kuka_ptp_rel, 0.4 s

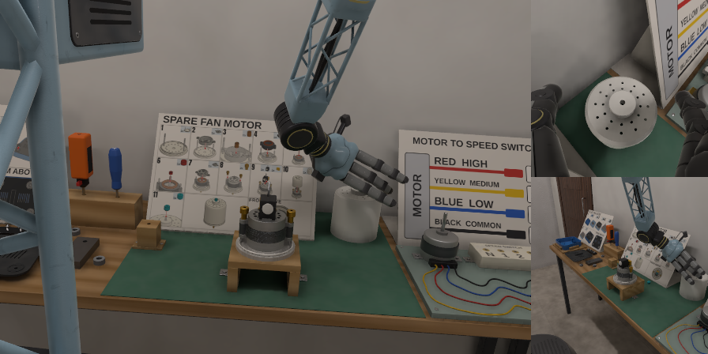R joints 47 81 30 89 -156 52 -130, 824 -436 933, 58 -59 -56, -71 -71 1, 152, tips 0 -89 176, 30 125 157, 0 87 178, -30 123 159. Torso joints 795. Base. Camera -286 -278 1285, 95 6 -32, 9 -99 6

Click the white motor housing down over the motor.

PTP_REL {A1 -0.16, A2 0.75, A3 -0.38, A4 -0.75, A5 -0.49, A6 -0.29, A7 0.63}
